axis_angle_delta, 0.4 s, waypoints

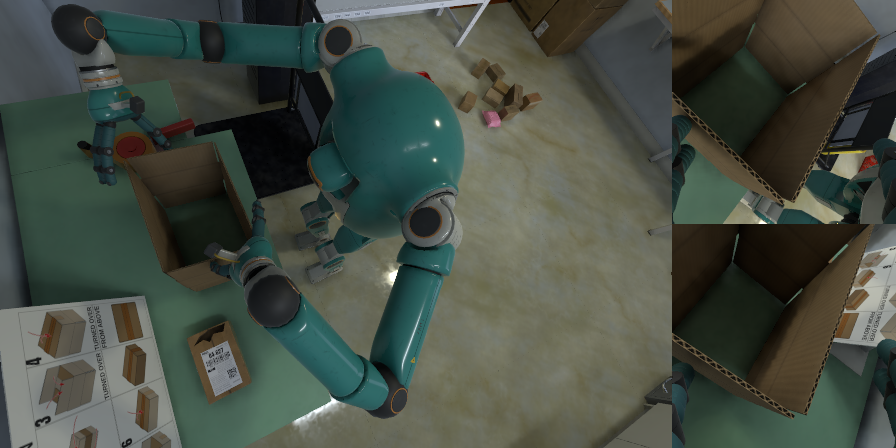R 540 -119 286, 1 65 -76, 76 49 43, 126, tips 0 -75 146, 12 74 146, -12 74 146. L 405 107 297, 6 -67 -74, -72 -54 43, 126, tips 0 75 146, 12 -74 146, -12 -74 146. Base. Camera 416 304 931, -31 -23 -92, -90 39 21

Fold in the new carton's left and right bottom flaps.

right position: -0.3 5.2 -2.2; rotation: 0.10 -0.85 -0.51 0.1; thumb: 0.0 0.1 0.0; index: 0.0 -0.1 -0.1; middle: 0.0 0.0 0.0
left position: 0.2 -5.2 -2.2; rotation: -0.58 -0.82 0.03 0.1; gripper: 12.6; thumb: 0.0 0.0 0.0; index: 0.0 0.0 0.0; middle: 0.0 0.0 0.0
base: 0.0 0.0 0.0
